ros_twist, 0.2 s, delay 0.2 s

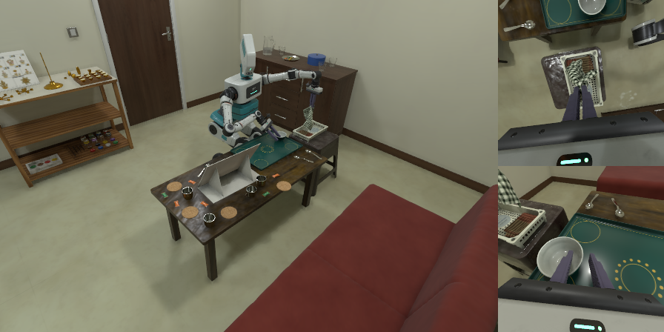R 470 -93 47, 72 20 -66, 12 -98 -16, 40. L 597 216 262, 0 0 -100, -98 18 0, 6. Base. Camera 1454 -1897 1245, -46 66 -59, 81 59 2

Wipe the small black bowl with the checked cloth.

right_twist: {linear: {x: -0.024, y: 0.000, z: 0.001}, angular: {x: -0.03, y: 0.00, z: -0.42}}
right_gripper: {position: 0.040}
left_twist: {linear: {x: 0.000, y: 0.000, z: 0.000}, angular: {x: 0.00, y: 0.00, z: 0.00}}
left_gripper: {position: 0.006}
cmd_vel: {linear: {x: 0.000, y: 0.000}, angular: {z: 0.00}}
